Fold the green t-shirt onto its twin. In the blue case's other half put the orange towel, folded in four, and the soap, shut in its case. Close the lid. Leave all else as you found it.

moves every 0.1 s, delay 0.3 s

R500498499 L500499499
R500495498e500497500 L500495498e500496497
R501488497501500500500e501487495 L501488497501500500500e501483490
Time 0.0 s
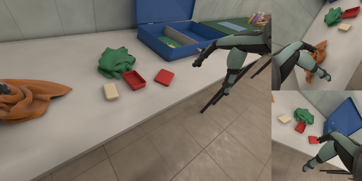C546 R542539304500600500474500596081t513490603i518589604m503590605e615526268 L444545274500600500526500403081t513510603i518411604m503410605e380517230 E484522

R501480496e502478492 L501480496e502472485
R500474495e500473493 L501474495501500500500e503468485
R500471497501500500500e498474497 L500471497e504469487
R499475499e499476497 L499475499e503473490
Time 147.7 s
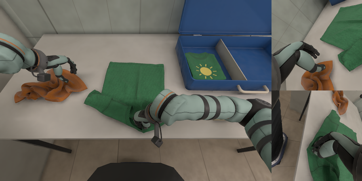C557 R503617284522596483418528550000t514540601i518549604m503548604e585586285 L431589325500600500467500406032t513483604i518438605m503438605e366537255 E500544

Rt500503499i499494498m500500499
Rt499489502i499504500m500507501
Rt498480503i500511501m500512501
Rt498478503i500513501m500512502
Ri500510501m500507501
Rt500493500i500504500
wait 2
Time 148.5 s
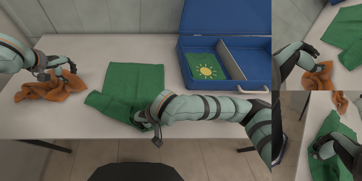C557 R503617284522596483418528550025t512521605i518559605m503560605e585586285 L431589325500600500467500406032t513483604i518438605m503438605e366537255 E500544

hold
R501497500
R501490500
R502483500
R502480501
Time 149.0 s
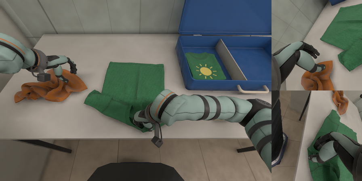C557 R503617284522596483418528550030t513518604i518561605m503561606e585585285 L431589325500600500467500406032t513483604i518438605m503438605e366537255 E500544

R502480501e500488507
R502487500e500494504
hold
hold
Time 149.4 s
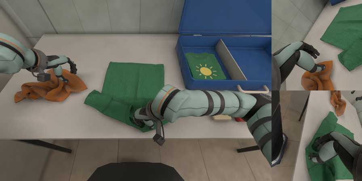C557 R504610285522596483418527550031t513518604i518561605m503561606e585579289 L431589325500600500467500406032t513483604i518438605m503438605e366537255 E500544

hold
R506497501500501501500t500497500i500503500m500503500 L509501495t500502500i500498500m500498500
R512494503501502501500 L517504492
R518493503502503501500i500502500 L524506490
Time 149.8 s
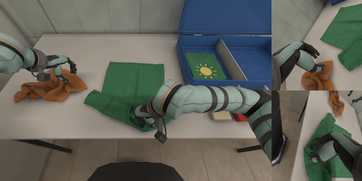C557 R505608285522596483418527550031t513518604i518561605m503561606e585579289 L431589325500600500467500406032t513483604i518438605m503438605e367537255 E500544

R522492505502503502500 L530507488
R525490506502503502500 L533509486
R526490506503504501500 L535510485
R525490506503504501500e524494482 L535509485
